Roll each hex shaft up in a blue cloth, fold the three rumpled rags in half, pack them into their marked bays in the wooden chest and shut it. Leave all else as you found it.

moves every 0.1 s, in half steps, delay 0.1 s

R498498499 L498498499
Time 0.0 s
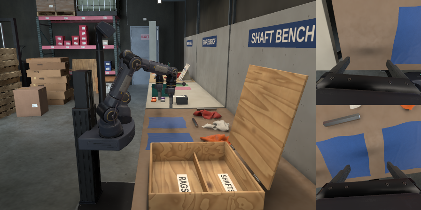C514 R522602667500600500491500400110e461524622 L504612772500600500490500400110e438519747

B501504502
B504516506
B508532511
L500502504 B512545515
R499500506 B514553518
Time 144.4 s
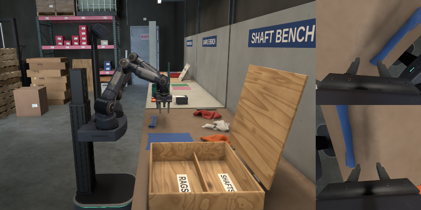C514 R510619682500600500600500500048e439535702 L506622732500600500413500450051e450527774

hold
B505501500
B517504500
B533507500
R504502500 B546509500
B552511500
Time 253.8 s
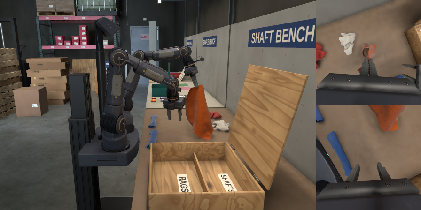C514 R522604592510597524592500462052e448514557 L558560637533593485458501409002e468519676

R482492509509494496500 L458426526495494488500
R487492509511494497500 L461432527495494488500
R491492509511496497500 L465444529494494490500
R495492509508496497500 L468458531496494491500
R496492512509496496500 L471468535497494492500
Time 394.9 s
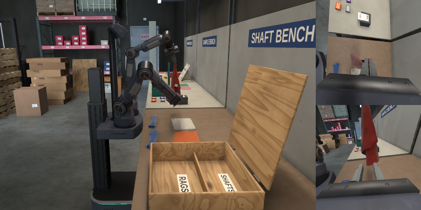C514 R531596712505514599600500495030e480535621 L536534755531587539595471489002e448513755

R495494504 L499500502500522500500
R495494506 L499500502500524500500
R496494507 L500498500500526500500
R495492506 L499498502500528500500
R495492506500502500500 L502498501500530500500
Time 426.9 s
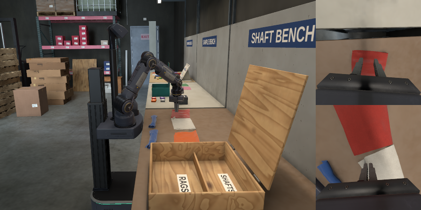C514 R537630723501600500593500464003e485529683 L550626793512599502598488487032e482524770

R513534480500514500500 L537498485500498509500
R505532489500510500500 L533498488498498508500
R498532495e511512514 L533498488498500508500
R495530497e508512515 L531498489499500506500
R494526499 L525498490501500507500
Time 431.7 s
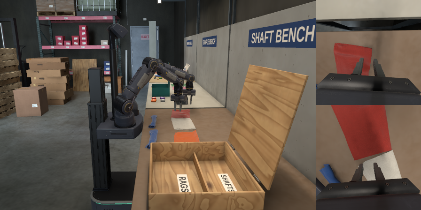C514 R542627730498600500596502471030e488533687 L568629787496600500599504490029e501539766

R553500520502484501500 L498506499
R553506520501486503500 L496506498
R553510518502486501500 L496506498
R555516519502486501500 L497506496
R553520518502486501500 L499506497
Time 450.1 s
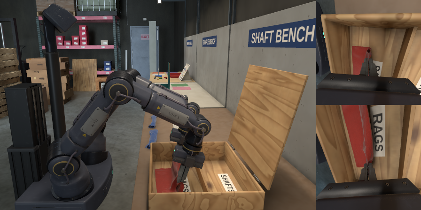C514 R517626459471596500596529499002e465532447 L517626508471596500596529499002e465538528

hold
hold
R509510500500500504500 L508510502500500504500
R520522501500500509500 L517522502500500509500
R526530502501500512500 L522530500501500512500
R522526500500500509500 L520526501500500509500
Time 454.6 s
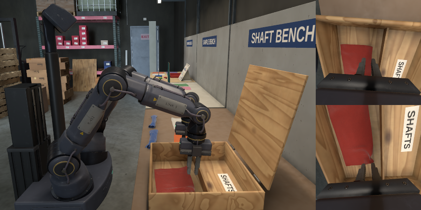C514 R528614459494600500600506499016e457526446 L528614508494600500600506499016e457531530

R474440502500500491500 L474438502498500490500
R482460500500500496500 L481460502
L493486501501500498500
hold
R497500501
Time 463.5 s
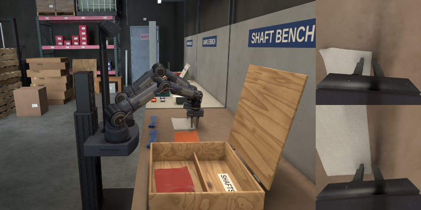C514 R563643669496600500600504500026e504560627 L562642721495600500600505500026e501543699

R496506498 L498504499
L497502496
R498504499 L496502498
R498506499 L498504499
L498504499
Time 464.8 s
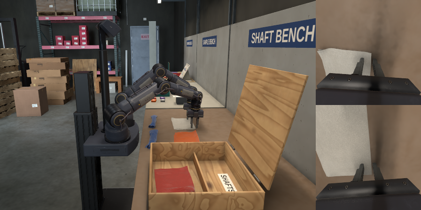C514 R563644669496600500600504500020e504560627 L562644721495600500600505500024e501544699

R489504499500500500492 L491502500498500499492
R489502499 L489502499
R489504499500500500494 L491502500500500500496
R489504499 L489502499
R492504498500500500497 L492502498500500500497
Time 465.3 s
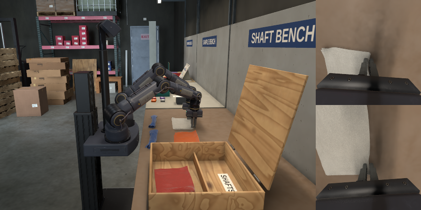C514 R561644669496600500600504500004e503558626 L560644721495600500600505500005e500542699

hold
hold
R496504498
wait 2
R496498498
R494492499501498498500
R493486501502498496500
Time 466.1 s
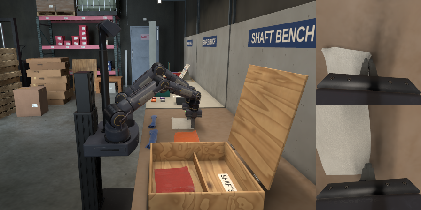C514 R560643669496600500600504500000e502557626 L560644721495600500600505500002e500542699

R493482501501500494500
R496488500
hold
hold
hold
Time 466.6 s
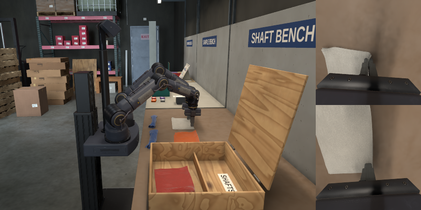C514 R560641669499600500600501500000e501554626 L560644721495600500600505500002e500542699

R498498499 L498498499
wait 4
R498498499500500500526
hold
hold
R497500496
hold
hold
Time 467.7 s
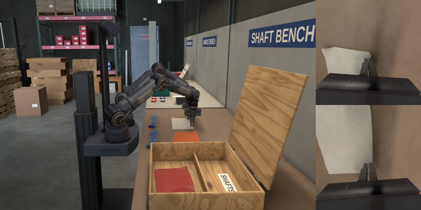C514 R559641669499600500600501500019e501554626 L560644721495600500600505500002e500542700

R498498499
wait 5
R498500499
R496506500
R494510499501500498500
R494508499
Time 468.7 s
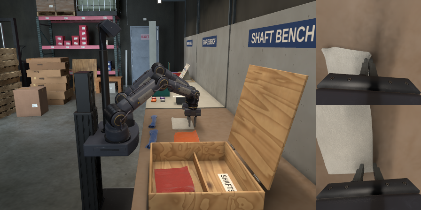C514 R559642669499600500600501500026e501554626 L560644721495600500600505500002e500542700

hold
hold
hold
R498500499
R498502499
R499506497
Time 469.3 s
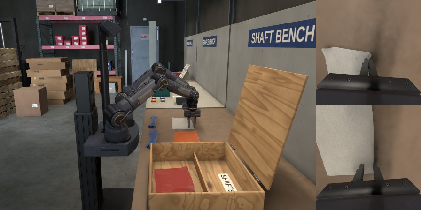C514 R559643669499600500600501500026e501554626 L560644721495600500600505500002e500542700

R497506496
R496506498
R498508499
hold
R497506496
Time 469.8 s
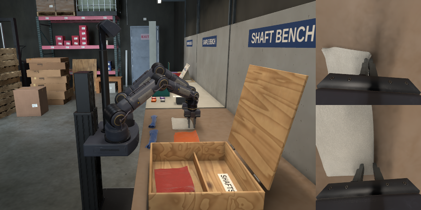C514 R559643669499600500600501500026e501554626 L560644721495600500600505500002e500542700

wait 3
R496504498500500500492
hold
R496506498
R495506497
R495506497500500500492
R493504496
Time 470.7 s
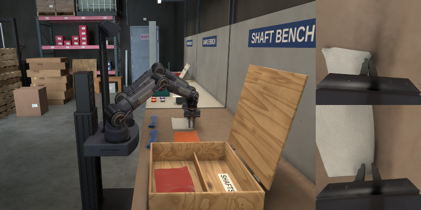C514 R558643669499600500600501500011e501554626 L560644721495600500600505500002e500542700

R492506498500500500495
hold
R494504499500500500497
hold
R496506498
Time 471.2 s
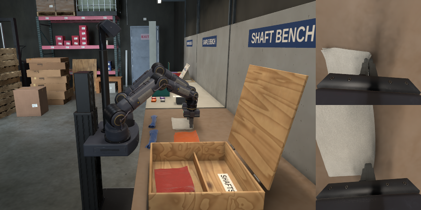C514 R558643669500600500600500500000e500553626 L560644721495600500600505500002e500542700

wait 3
R496498498
R496492498500500504500
R496486498
R498484499
R498488499
R498494499499500502500
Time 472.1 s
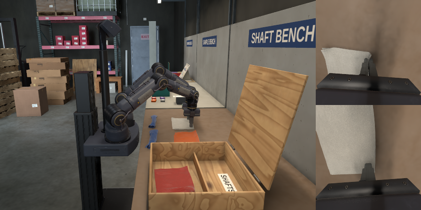C514 R558641669498600500600502500000e500553626 L560644721495600500600505500002e500542700

hold
hold
R498496499500500500536 L499488497
R500492500 L497478496
R500490500 L497472496
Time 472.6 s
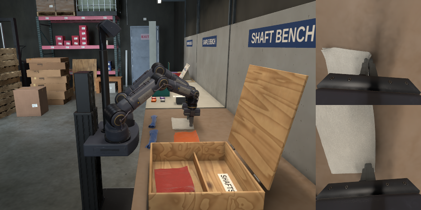C514 R558641669497600499600503500000e501554626 L560642721495600500600505500002e499541699

R500492500501500498500 L497474496
R500492500 L500474496
R500492500 L500474496
R500490500 L498474495
R500490500 L498474495
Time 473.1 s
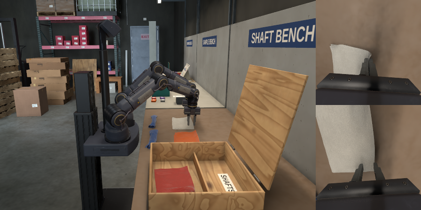C514 R558639670497600500600503500036e500553626 L560636720495600500600505500002e497539699

R500490500 L500474496
R500492500 L499476497
L496484498
hold
hold
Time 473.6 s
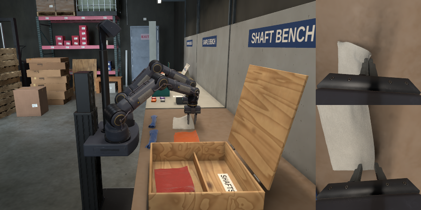C514 R559637670497600500600503500036e500553626 L560631719495600500600505500002e495537699

hold
hold
R504498509
R510500516
R510502516
R506502510
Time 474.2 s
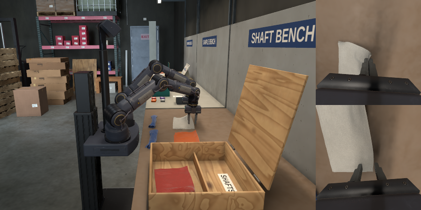C514 R560637673497600500600503500036e501556628 L560631719495600500600505500002e495537699

R500508504
R497514501
R498520499
R499524497
R499516497
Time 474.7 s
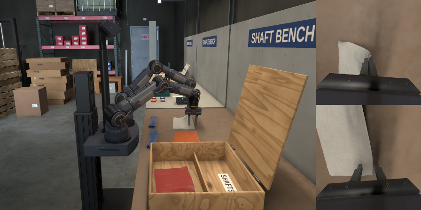C514 R561642674497600500600503500036e502559629 L560631719495600500600505500002e495537699

hold
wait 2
R496500498
R496502498
R499504497
R499504497
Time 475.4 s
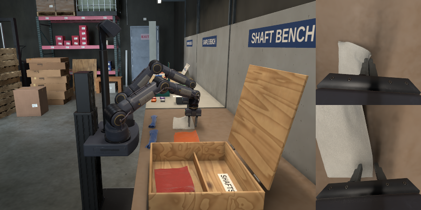C514 R561643674497600500600503500036e502559629 L560631719495600500600505500002e495537699

R498504499
R496504498
R498506499
hold
hold
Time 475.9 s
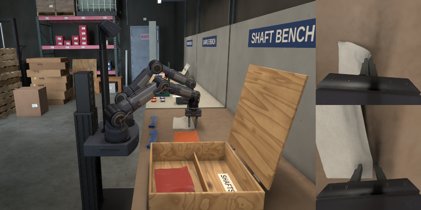C514 R561644674497600500600503500036e503560629 L560631719495600500600505500002e495537699

hold
R496506498501500498492
hold
R496506498500500500500
R496504498
R497504496500500500492
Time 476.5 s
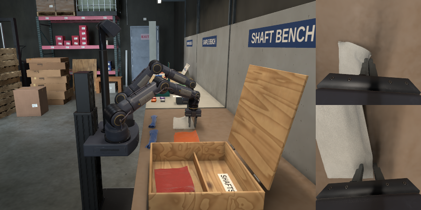C514 R560644674497600500600503500028e503560629 L560631719495600500600505500002e495537699

hold
R499504497501500498492
hold
R499504497498500499494
hold
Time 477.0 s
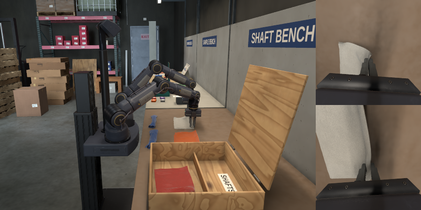C514 R561644674498600501600502500011e502559629 L560631719495600500600505500002e495537699

R496504498
R495504497
R490504497500500500495
R488504496
R487504498
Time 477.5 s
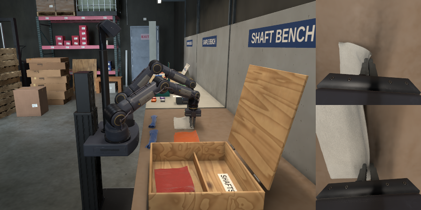C514 R560644674498600500600502500010e502558629 L560631719495600500600505500002e495537699

R490504497
R492504498500500500496
hold
hold
R495506497
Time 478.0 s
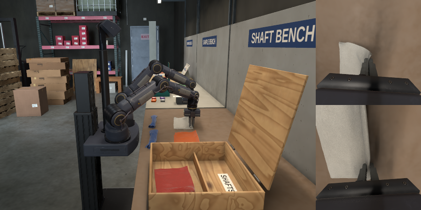C514 R559644673498600500600502500009e501557629 L560631719495600500600505500002e495537699

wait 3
R495494497 L498496499501500498500
R495482497499502502500 L497496501
R495470497 L495494502
R495462497501502503500 L492492503501502498500
R493462496 L490490502
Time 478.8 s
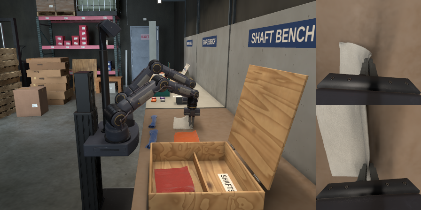C514 R558640673497600500600503499009e500555628 L559631720496600500600504500002e494536699

R493462496 L489488499
R487458498 L485482499501500498500
R480454499499500497500 L479476498
R474452498 L474470498
R472450497 L472466497
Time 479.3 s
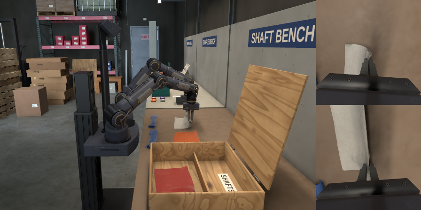C514 R555629673497600500600503499009e497548626 L556627720498600501600502499002e489532699

R471450499 L471462499501500498500
R470452498501500498500 L470460498499500497500
R465448498 L465456498
R462448499 L462454499
R462450499498500499500 L462450499
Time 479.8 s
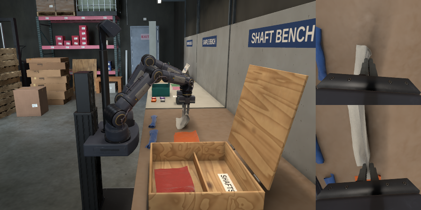C514 R547616673498600500600502499009e490539623 L548616720499600500600501499002e478524701

R462450499 L462448499501500498500
R465448498501500498500 L465444498
R470442498501500498500 L468442497
R478438491 L477436488
R483434480 L483434480500500500500
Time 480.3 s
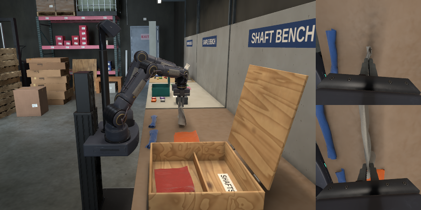C514 R539603673500600500600500499009e482532619 L539603720500600500600500499002e465519704

R488432467 L488432467
R489432456 L489432456
R489442447 L489440447
R487450442 L487450442
R487456433 L488458431
